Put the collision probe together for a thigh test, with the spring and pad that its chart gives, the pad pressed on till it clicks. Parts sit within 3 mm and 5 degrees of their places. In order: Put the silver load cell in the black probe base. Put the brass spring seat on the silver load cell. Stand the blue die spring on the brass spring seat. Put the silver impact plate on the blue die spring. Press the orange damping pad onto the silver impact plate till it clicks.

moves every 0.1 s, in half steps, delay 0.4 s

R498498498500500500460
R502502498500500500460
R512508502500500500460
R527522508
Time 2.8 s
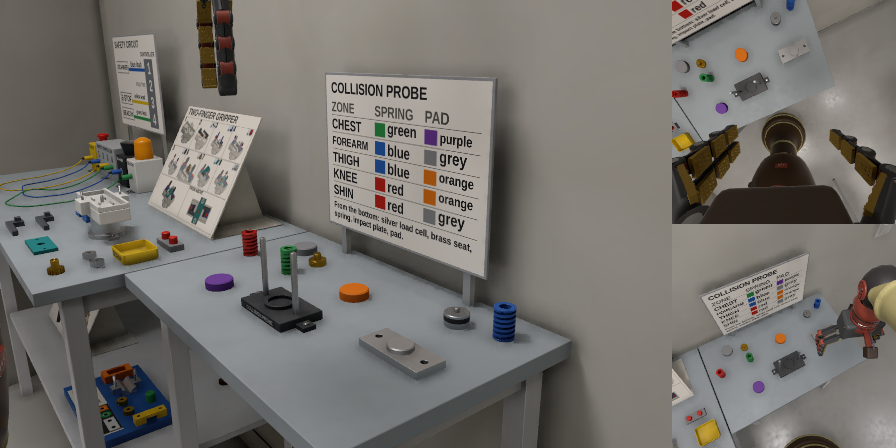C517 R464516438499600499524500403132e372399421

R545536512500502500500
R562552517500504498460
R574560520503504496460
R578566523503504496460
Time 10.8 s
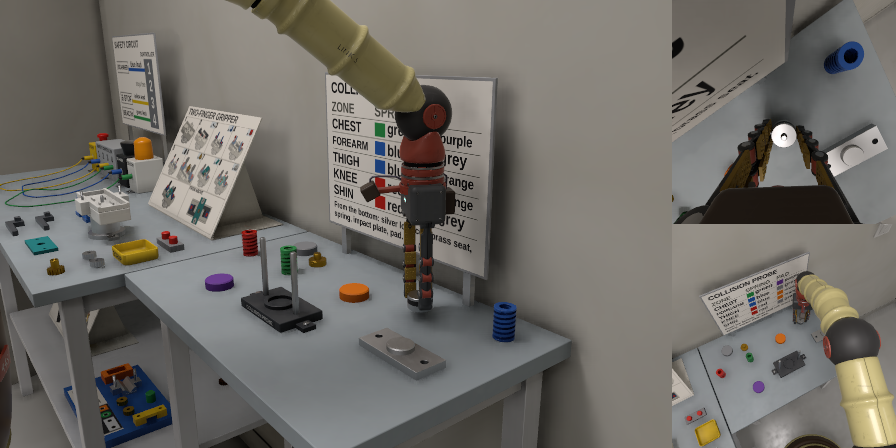C517 R527591471501600500503500400038e442465445

R406448509500524502500
R404450507500524502500
R404450507501522504500
R402454507501522504500
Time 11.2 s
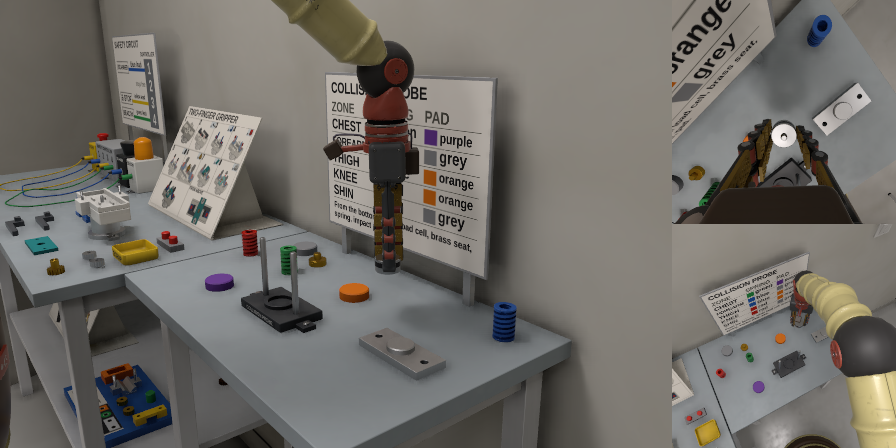C517 R512579472501600500488500401038e431445445

R398466510500524502500
R398486510500524502500
R414526508500524502500
R439564504502524502500
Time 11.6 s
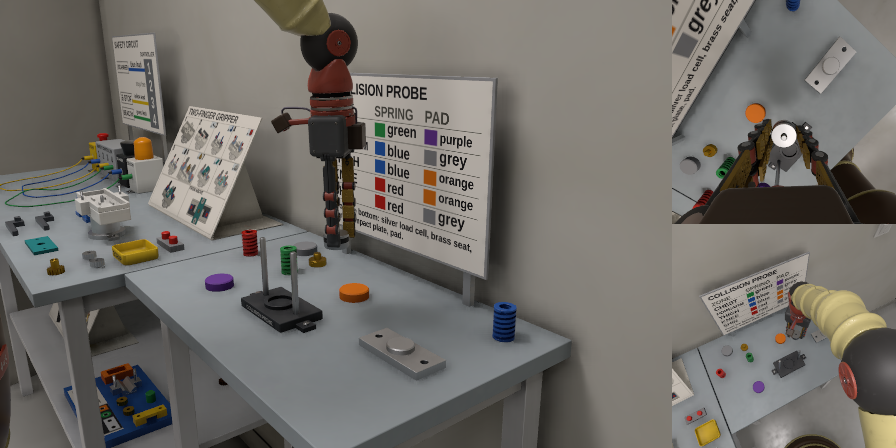C517 R492569474501600500472501404038e417430445

R467586502502522502500
R488584500502520500500
R496570497500516500500
R496552497500512500500
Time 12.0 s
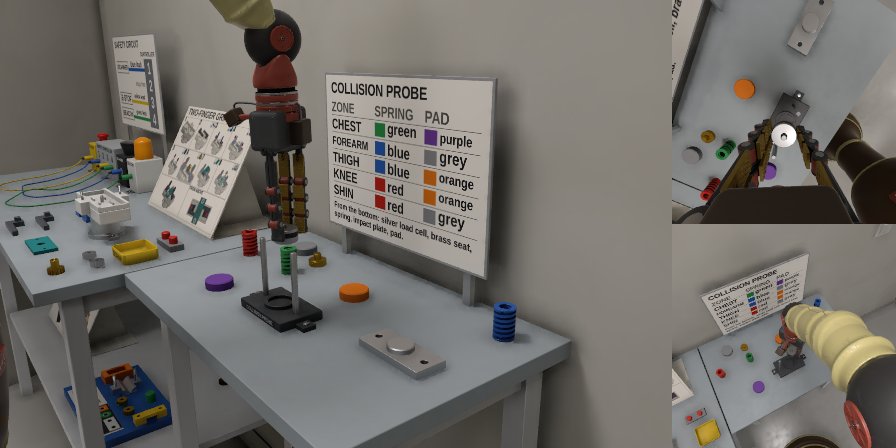C517 R473577477500600500453500412038e410427447

R496530497
R496514497
R500504498
hold
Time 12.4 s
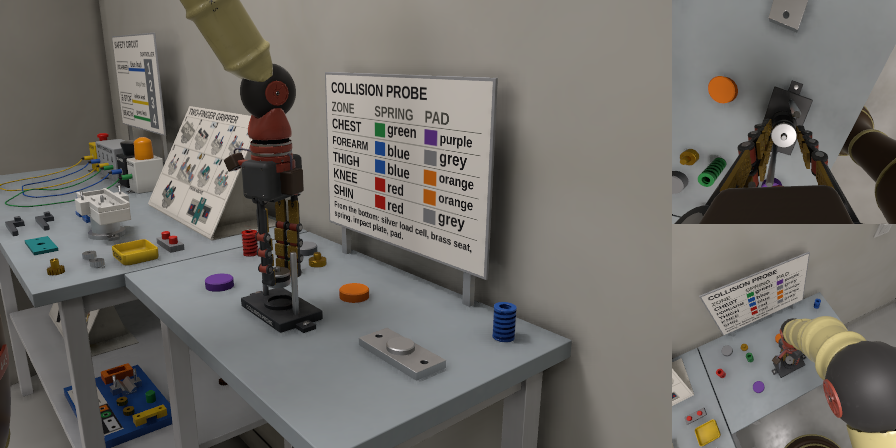C517 R473591477499600500445499417038e416436450

hold
R498496498
hold
hold
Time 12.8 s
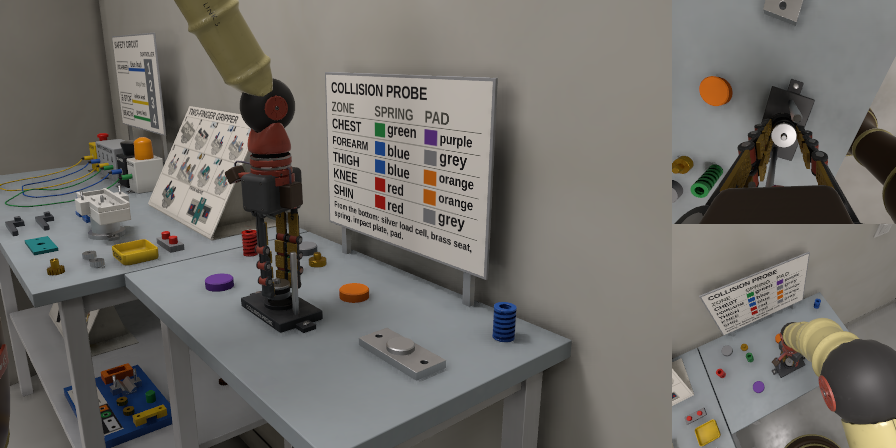C517 R473594477500600500444500417038e418438451

R500500498
R502504498
R500508498
R500508500
R498508500
R498506498
